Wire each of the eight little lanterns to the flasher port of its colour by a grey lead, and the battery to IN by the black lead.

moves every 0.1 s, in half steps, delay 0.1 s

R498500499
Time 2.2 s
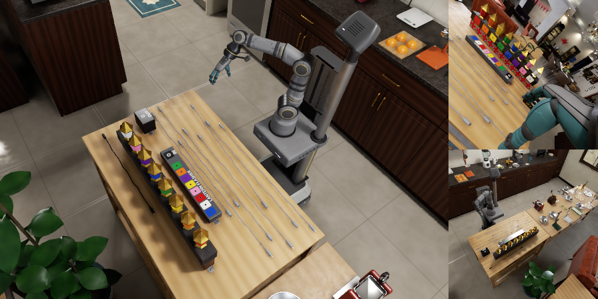C553 R516790574500600500418500442081t513490603i518589604m503590605e606753560

Rm500499500
Ri498500500m500484499
Ri496500500m500463488
Ri496500500m501453468
Ri497500500m502464463
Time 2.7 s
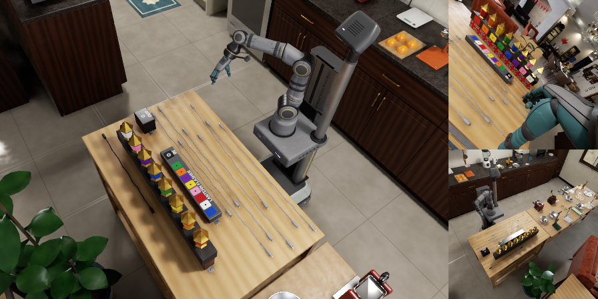C553 R516790574500600500418500442078t513490603i516589604m503572603e606753560

Rm501483472
hold
Rm500498494
Rm500500496
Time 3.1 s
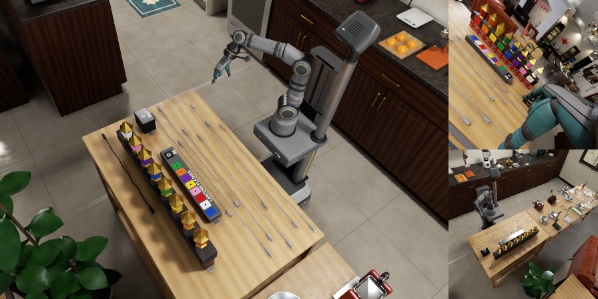C553 R516790574500600500418500442061t513489603i513589604m505537567e606753560

B501505500
B504518500
B508534500
B511547500
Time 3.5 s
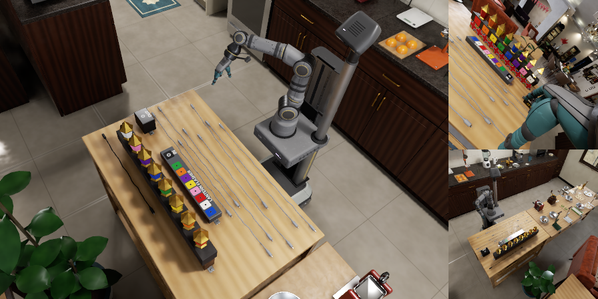C553 R517790571501600499418500442061t513489603i513589604m505537563e607753558

B512552500
B511548500
B509536500
B505519500
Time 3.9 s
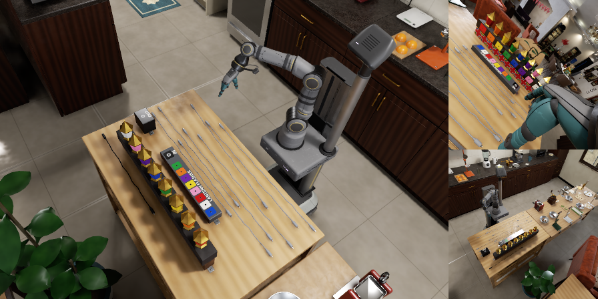C553 R525790551500600500418500442061t513489603i513589604m505537563e615753540

hold
hold
hold
hold
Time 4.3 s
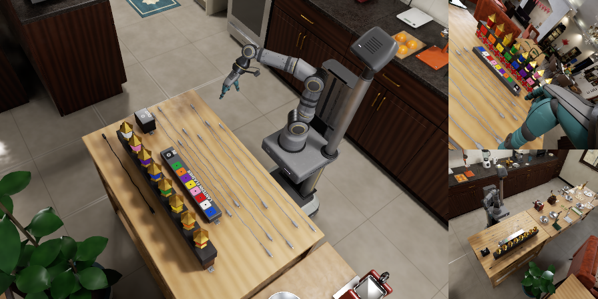C553 R525790549500600500418500442061t513489603i513589604m505537563e616753535

hold
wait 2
R498508499e500508500
R498522499e500522500
R498542499e500540500
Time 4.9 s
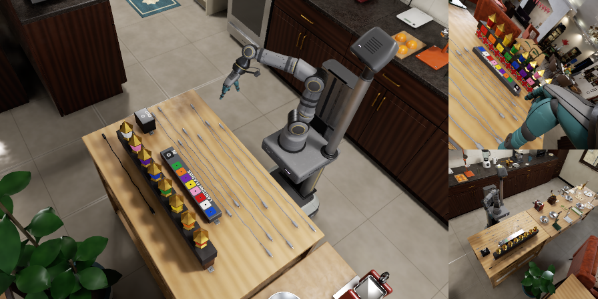C553 R526791549500600500418500442061t513489603i513589604m505537563e616753535

R498556499e500550500
R498564499e502554501
R498560499e502554501
R500554500e500554500
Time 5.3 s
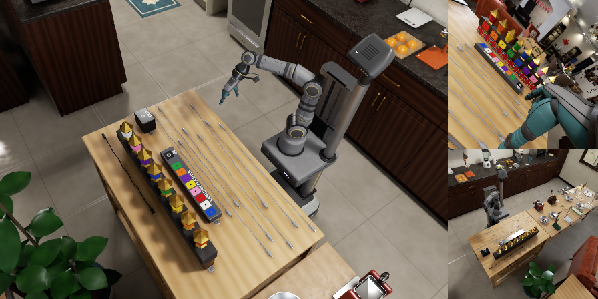C553 R526800548500600500418500442061t513489603i513589604m505537563e616760535

R500540500e498552499
hold
hold
hold
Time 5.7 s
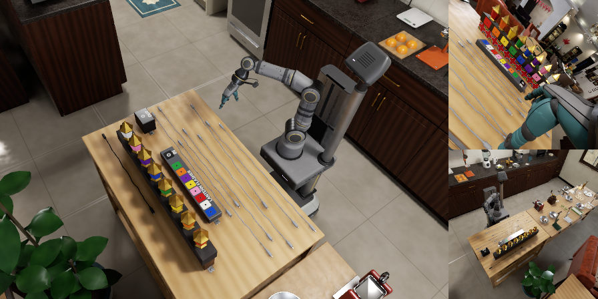C553 R526806549500600500418500442061t513489603i513589604m505537563e616769535

hold
hold
R487508494505500503500t500501500i500499500
R477518488511500505500t500503501i500498501
R459534480518498509500t500512503i500489503m501500498
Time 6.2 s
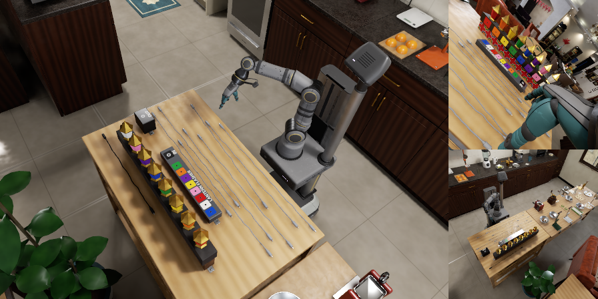C553 R526807549500600500418500442060t513490603i513588604m505537563e616769535

R446546473522498513500t500507500i500492499m501500500
R432560466530498517500t500508496i499490493
R425566463535498520500t500508489i500491487m500500501
R419572460537498520500t500510486i500491487
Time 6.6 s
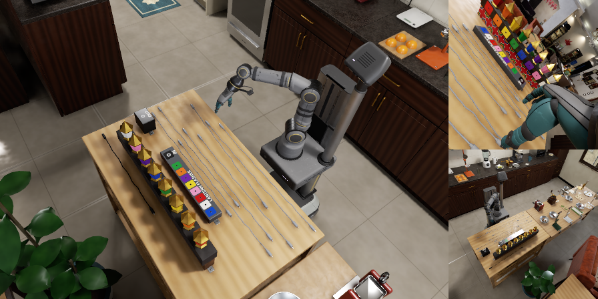C553 R517814545494599512419502442045t513499604i513577604m506537562e615769535

R419574460538498523500t500510489i501491492
R422578464536498522500t501511494i501491497
R427582468532498520500t500501500i500498499m500500499
R437588478528500516500t500505499i500495499m500500498
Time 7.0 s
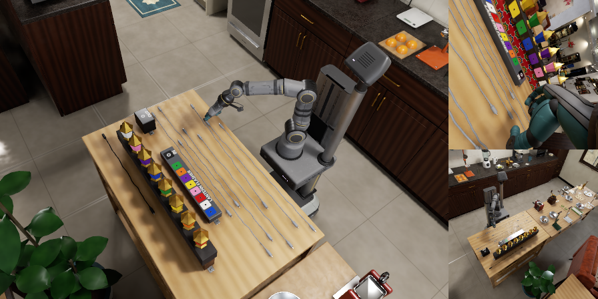C553 R504826539482593533419505442027t513512591i514565591m505537563e609769534

R449592486522500513500i500496500m500499500
R464592496517498511500m500500501
R477586502512498508500t500503500i500496501
R486570506508498506500
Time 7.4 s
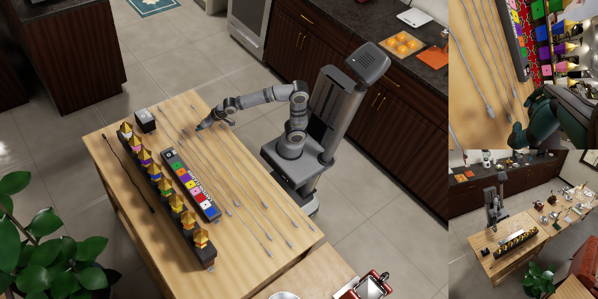C553 R494841537475585546419507442020t513516590i514560591m505536562e599770533

R493550505t501502500
R496530504
Rt501502499i501497498m500500499
Rt500501500i500500499m500499500
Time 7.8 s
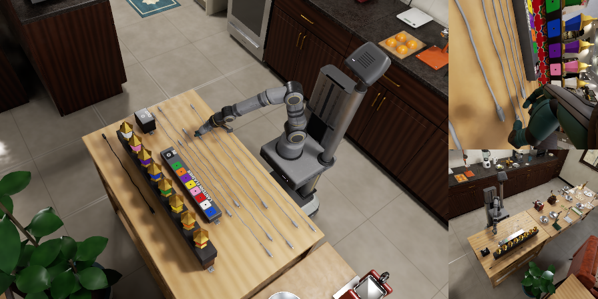C553 R492850538472583549419507442016t514519590i514558592m505537563e594771533

Rt500501500i500499499
Ri500502501
Rt500501500i500501501
Rm500501500
R500502500
R499510502
R497524505
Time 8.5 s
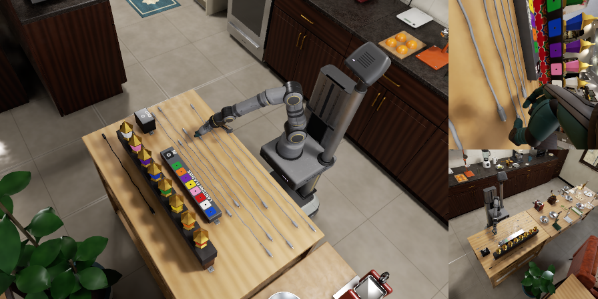C553 R492851538472583549419507442014t514521590i514558592m505537563e594771533

R496538509500498500500
R495548511
R494546508
R495536506
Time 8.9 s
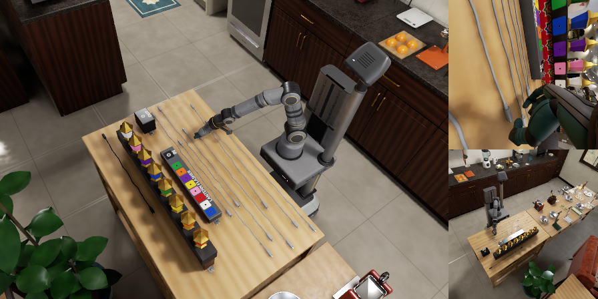C553 R492856539472583549419507441014t514521590i514558592m505537563e591772533

R496522503
hold
hold
hold
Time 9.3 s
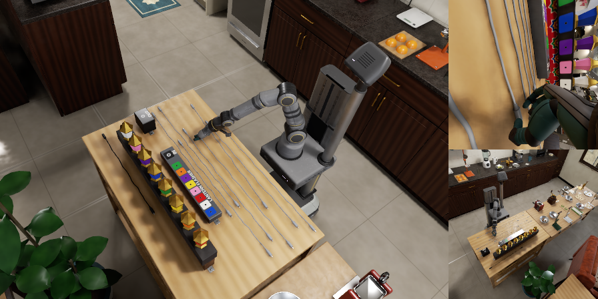C553 R491861540472583548419507441014t514521590i514558592m505537563e588773533

hold
R500502500
R500506500
R500508500
R500508500
R500508500
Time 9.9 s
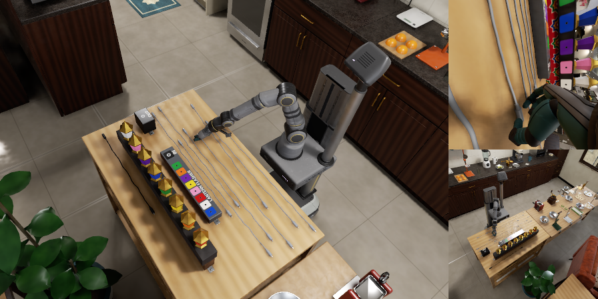C553 R491862540471583548419507441014t514521590i514558592m505537563e587773533

R500508500
R498510499
R498508499
R498508499
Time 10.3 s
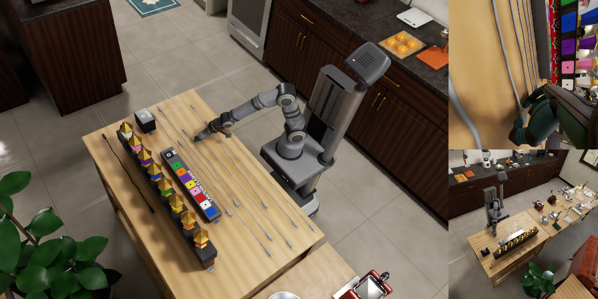C553 R491863540471583548419507441014t514521590i514558592m505537563e587773533

R500500500
hold
Ri500501501
hold
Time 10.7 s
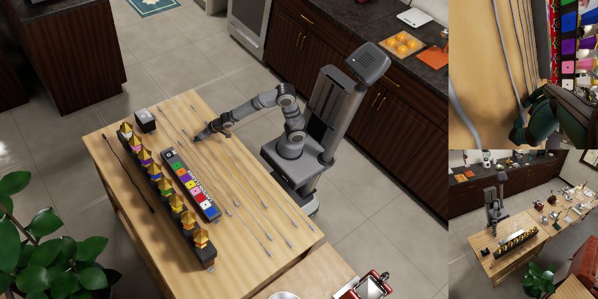C553 R491864540471583548419506441014t514521590i514557591m505537563e586773533

Ri500501500
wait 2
R498500499501498498500
R498502499t500502500i500499500
Rt500505500i500496500
hold
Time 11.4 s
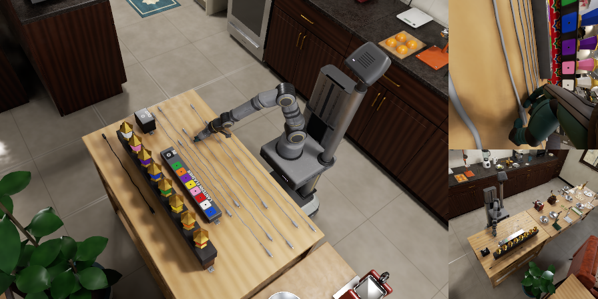C553 R491863540472583548420507441014t514521590i514558591m505537563e586774533

Ri500496500
Ri500496500
Rt500501500i500496501
Rt500502500i500496501
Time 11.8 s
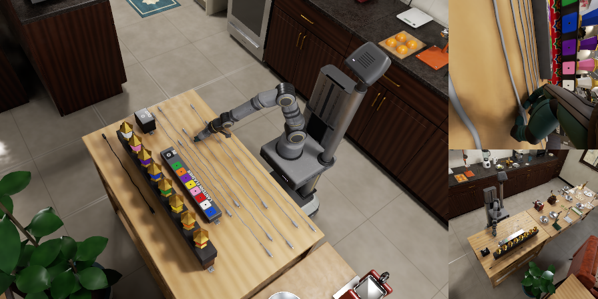C553 R491864540472583548420507441007t514526590i515554591m505537563e586774533

Ri500496500
Rt501503500i501495500
Rt500501500i500497500
Rt500501499i500498499m500500499
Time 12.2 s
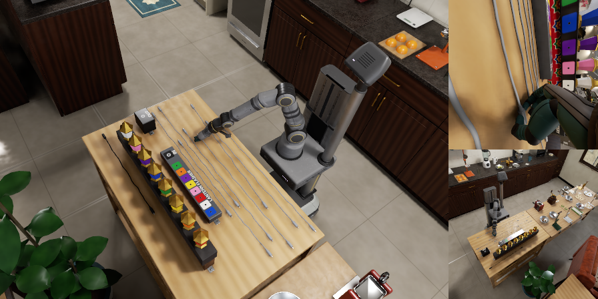C553 R491863540472583548420507441004t514527591i515550591m505537563e586774533

Rt501504497i501495497m500500497
Rt501507496i501493496
Rm500500497
Rt501508497i502492497m500500497
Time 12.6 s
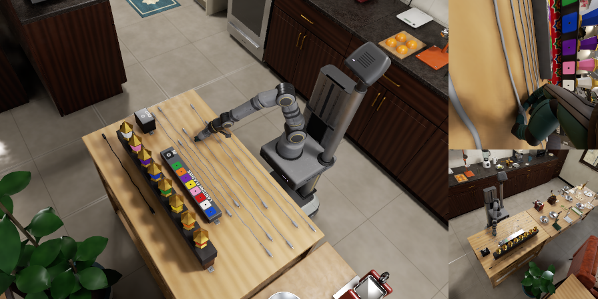C553 R491864540472583548420507441003t515527590i515549591m506537561e586774533

hold
Rm500500497
hold
R500502500
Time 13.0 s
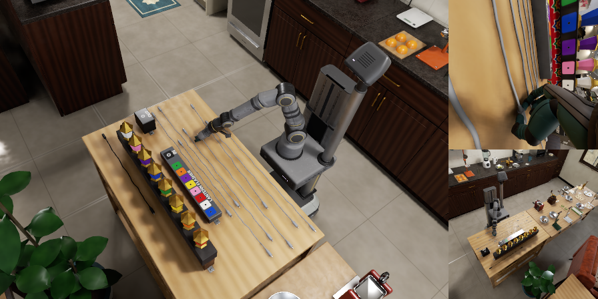C553 R491863540471583548420507441003t515528590i517549591m506537557e586774533

R500492500t501509496i500492496m500500498
R501478498
R502452492497500496500
R502428483494498495500t501505498i501495498m500500498
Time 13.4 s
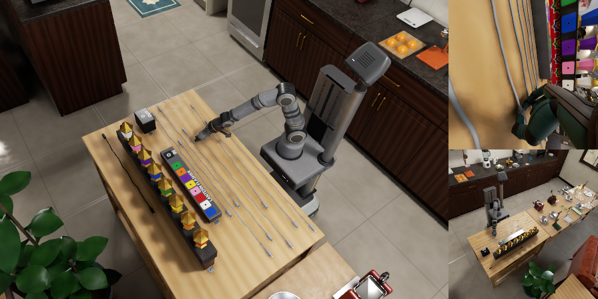C553 R491862540472583548420507441003t515528590i515549592m506537555e587773533

R503406472487498489500t501504498m500501498
R503390462485498486500
R507382450480498481500
R509382442478498480500i500496498m500500501
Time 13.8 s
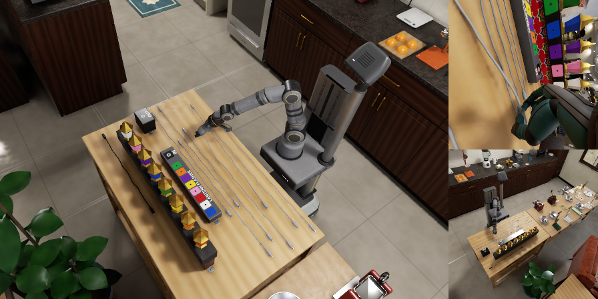C553 R492849536476587543421508440003t515527590i516549592m506538553e594771536

R510396429474496476500t500506498i500495498
R510416416469496473500t500507497i501494497
R512446403466496470500t500508497i501493497m500500499
R515472398466496470500t501508496i502492496m500500499
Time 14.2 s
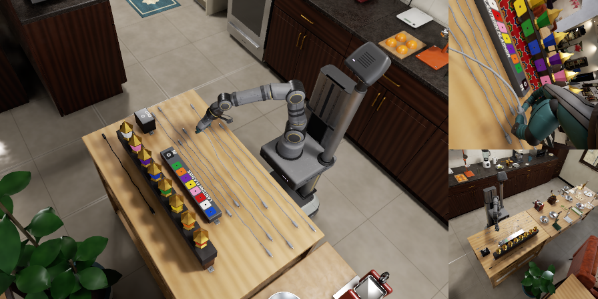C553 R494831524487594530423509437003t515528590i515549592m506538554e596770535

R516492396466496470500t501507497i501493496
R517504394464496469500t501508496i501492495
R515510393464496469500t501509496i501491495
R515512393464496469500t501510495
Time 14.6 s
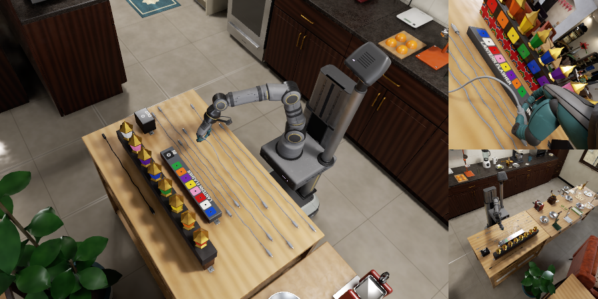C553 R497827509501599513426510434003t514528590i515548592m506538553e590772534

R515514393464496469500
R515514393464496469500
R515514393464496469500
R515514393466496470500
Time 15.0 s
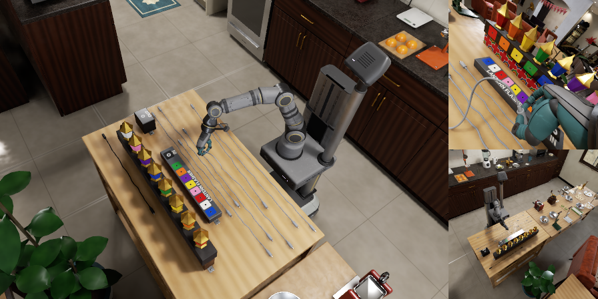C553 R500829490519598493429509430003t514528590i515548592m506538553e582775534

R515514393466496470500
R517514394466498470500
R517514394464498469500
R517516394464498469500
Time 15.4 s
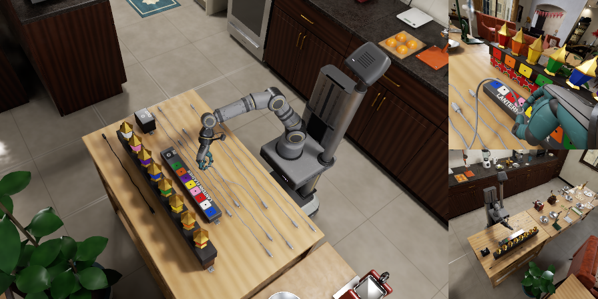C553 R504831469539588473432507427003t514528590i515548592m506538553e574781532

R516516392464496469500
R516516392466496470500
R515522393468496471500
R512528399470498474500
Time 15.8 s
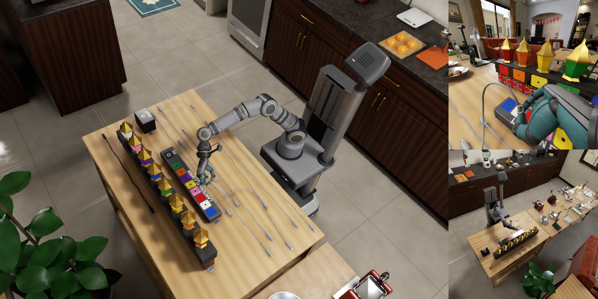C553 R507833452553574459435505425003t514528590i515548592m506538553e565788529

R508536408477498480500
R505540418481500484500
R502538436487500489500
R499534453492500494500t501507497i501493496
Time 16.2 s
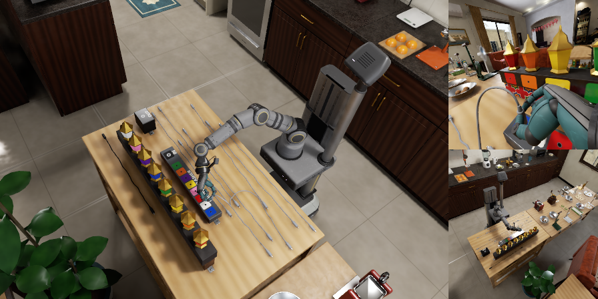C553 R509838435563558449437502423003t514528590i515548592m506538553e558798523

R498524472t501504498i501496497
R499516484
hold
R499502497m500500501
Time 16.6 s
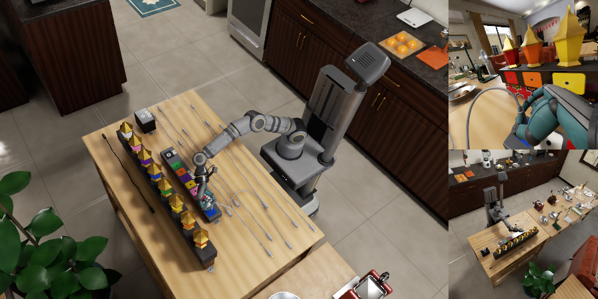C553 R509843427566554447437501422003t515527590i515549592m506538553e555804519

hold
R500498500
hold
hold
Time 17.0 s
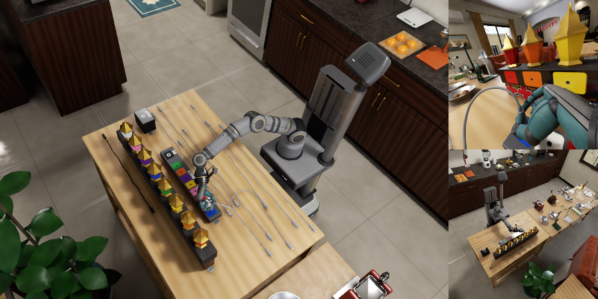C553 R509844426566554447437501423003t515527590i515549591m506538553e555804519

hold
hold
hold
hold
